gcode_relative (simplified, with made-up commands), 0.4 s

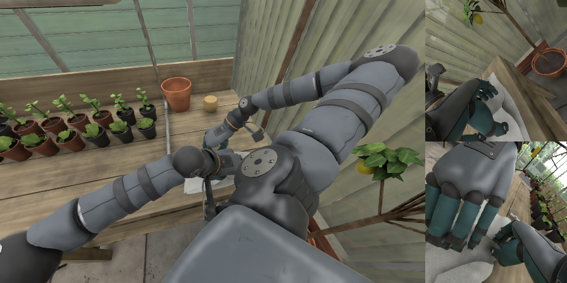R 245 -339 15, 2 1 -100, 64 77 2, 0, tips 17 45 121, 21 60 125, 5 58 125, -12 55 121, -27 57 109. L 170 -274 41, 21 -18 -96, 65 76 0, 65, tips 15 -7 124, 21 -87 125, 4 -87 125, -13 -88 122, -28 -88 109. Camera 92 -69 467, 34 -55 -77, -85 -52 0

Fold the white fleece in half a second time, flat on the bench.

T1 M100 (little) -0.1 -1.0 0.0
T2 G91 G1 X2.8 Y-7.5 Z-15.6 A-1.7 B-0.3 C1.1 S59.3
T2 M100 (thumb) 0.1 -2.0 0.0
T2 M100 (index) 0.0 2.4 0.0
T2 M100 (middle) 0.0 2.0 0.0
T2 M100 (ring) 0.0 2.7 -0.5
T2 M100 (little) 0.1 1.4 -1.0
